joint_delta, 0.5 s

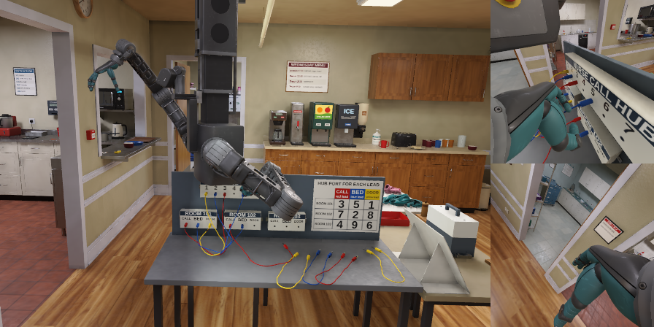R joints 152 44 -101 81 -74 99 -143, 470 -253 809, 0 0 -100, 100 0 0, 96, tips 15 -12 123, 21 106 124, 4 106 125, -13 107 122. L joints -50 35 -109 124 -90 -67 86, -222 -71 280, -22 -45 -87, -89 45 0, 15, tips 17 -26 107, 17 -68 108, 7 -44 74, -10 -40 66. Torso joints 483. Base. Camera 468 1631 812, -35 -92 -19, -93 35 3

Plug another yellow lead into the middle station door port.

L579626485447484573628499t500500500i500500500m500500499r500500499 B500500500
